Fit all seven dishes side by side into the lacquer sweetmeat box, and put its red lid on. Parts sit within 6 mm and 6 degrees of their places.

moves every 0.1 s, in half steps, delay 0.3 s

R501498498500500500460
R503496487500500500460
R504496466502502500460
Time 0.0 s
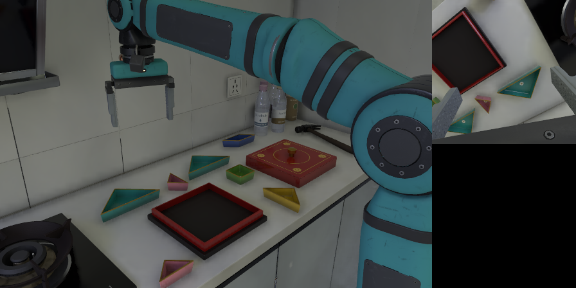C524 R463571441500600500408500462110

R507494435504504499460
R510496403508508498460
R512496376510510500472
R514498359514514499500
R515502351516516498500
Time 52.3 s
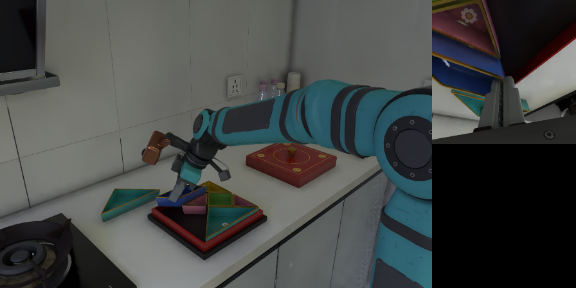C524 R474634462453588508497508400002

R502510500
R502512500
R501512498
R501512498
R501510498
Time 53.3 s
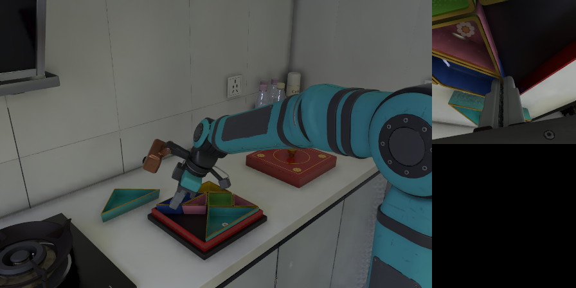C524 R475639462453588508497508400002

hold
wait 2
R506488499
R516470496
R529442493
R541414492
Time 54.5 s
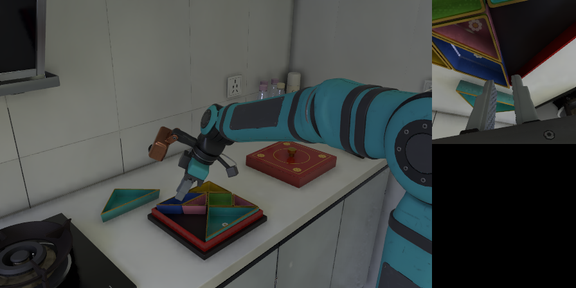C524 R480628462453588508498508400020

R396514555500414492500
R404534539499410496500
R413552522498416500500
R430564508497432505500
R450562495497456505500
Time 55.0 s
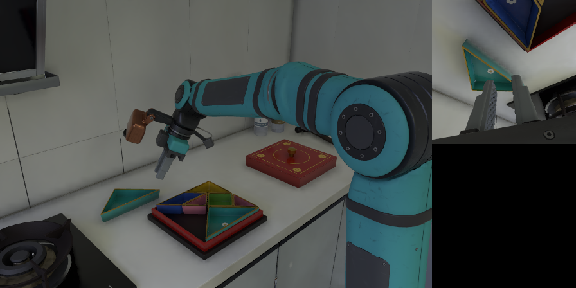C524 R462621474457590494531508405020

R471546490
R488524491499492502500
hold
hold
R502498500500500500500
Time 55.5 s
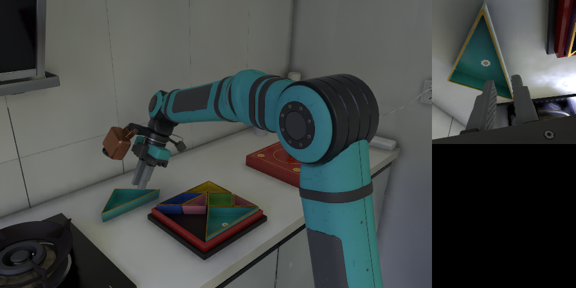C524 R448633476463590475568508427020

hold
R500500498
R495514495
R489530490
R485542487
R483544488
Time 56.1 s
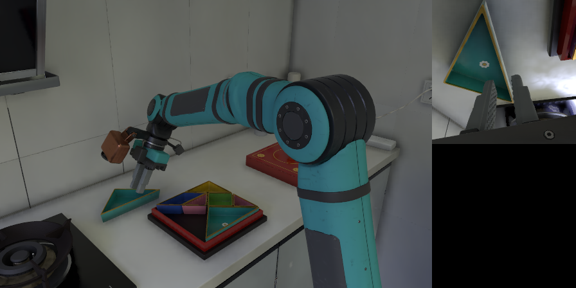C524 R448635475463589474569508428020

R488530491
R495516495
hold
hold
hold
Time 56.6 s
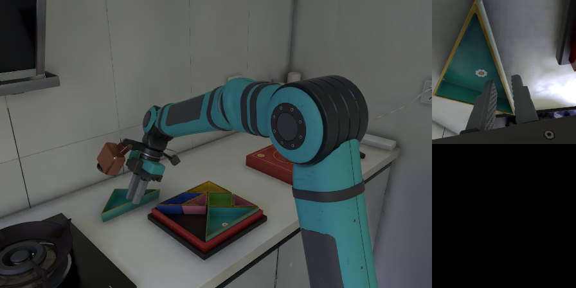C524 R444642473463589474569508428020

R502496500500502500480
hold
hold
hold
R501494498
R501478498
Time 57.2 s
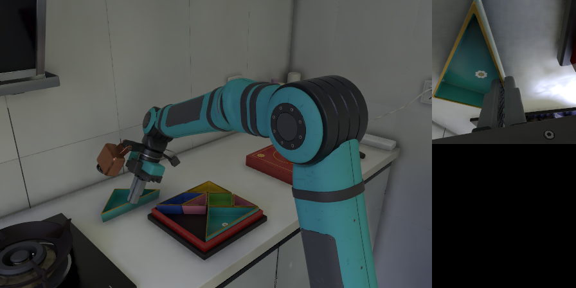C524 R444643473463589475569508428002

R505456495500506500500
R516428488500524502500
R531412476500548502500
R548418460500570502500
R562436447502584501500
R568460441502590500500
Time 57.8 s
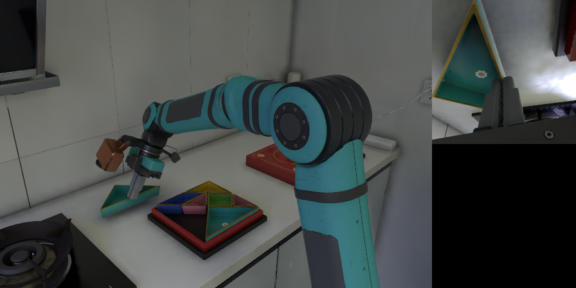C524 R445638473463590476566507425002

R572476440502592500500
R570488441500594500500
R570494441500594502500
R572496438500594502500
R574496438502592500500
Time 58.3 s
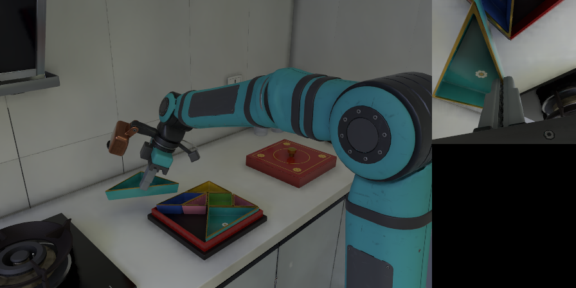C524 R456626463456590500515508401002

R577498435502588500500
R575502435502580500500
R562514447500562500500
R545522463500542500500
R524522480500522498500
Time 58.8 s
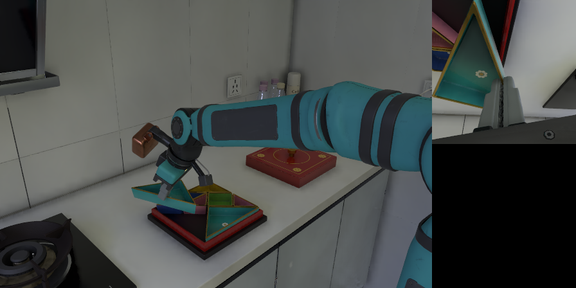C524 R471626451465589527451507413002

hold
R505502495500504500500
hold
hold
hold
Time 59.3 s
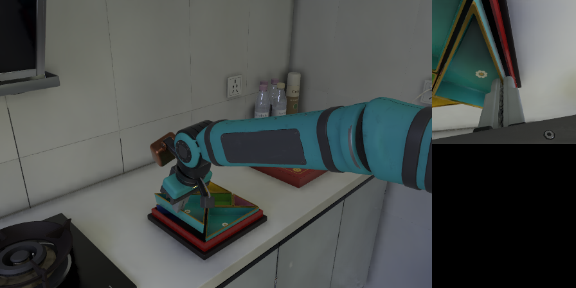C524 R480630444475589537428508431002

R500498500
R500502500501500498500
R500508500
R502510500503498497500
R502512500
R502510500
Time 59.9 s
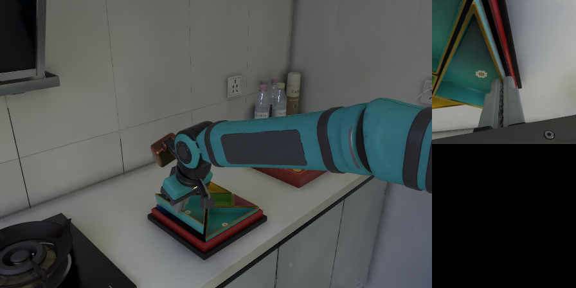C524 R480630444475589537427507432002

R501512498
R501512498
R501512498
R502512500
R500512500
